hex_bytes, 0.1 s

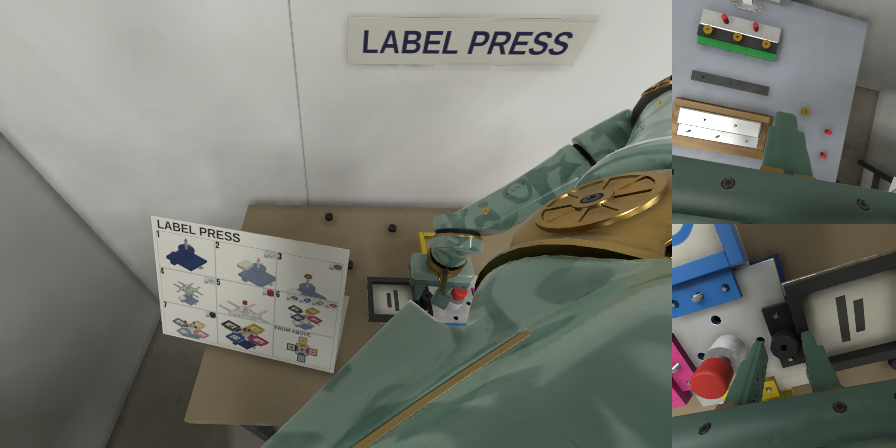R 202 603 319, -1 100 0, -100 -1 8, 35. L -570 307 -226, -43 90 2, 3 -1 100, 0. Base. Head -43 49. Camera 731, 0 76 65, 100 0 0

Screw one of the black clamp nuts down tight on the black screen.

8008008007FB808554AF1800800800800800800FF0800800800800800
